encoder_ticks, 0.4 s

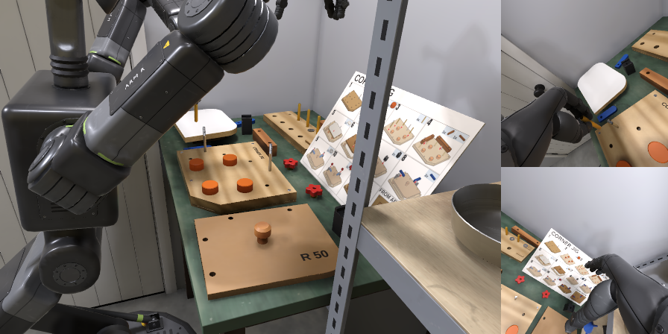R joints 140 18 -78 68 -90 105 -129, 492 -77 433, 0 0 -100, 100 0 0, 96, tips 15 -12 123, 21 106 124, 4 106 125, -13 107 122, -28 104 102. L joints 157 26 -115 125 128 -108 164, 306 184 202, 1 5 -100, -6 -100 -5, 0, tips 15 -40 124, 24 -55 126, 6 -51 124, -10 -43 56, -22 -42 51. Torso joints 210. Base. Camera 159 -761 492, 27 84 -47, 95 -30 1
3644,2252,1166,2821,1025,3248,577,96,15,-12,123,21,106,124,4,106,125,-13,107,122,-28,104,102,3833,2346,737,3471,3504,815,3919,0,15,-40,124,24,-55,126,6,-51,124,-10,-43,56,-22,-42,51,210,0,0,2048

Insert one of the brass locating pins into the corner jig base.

3645,2251,1166,2820,1025,3248,577,96,15,-12,123,21,106,124,4,106,125,-13,107,122,-28,104,102,3862,2215,640,3554,3559,1025,4009,0,16,-47,121,23,-50,124,6,-49,123,-10,-43,56,-22,-42,52,209,0,0,2048
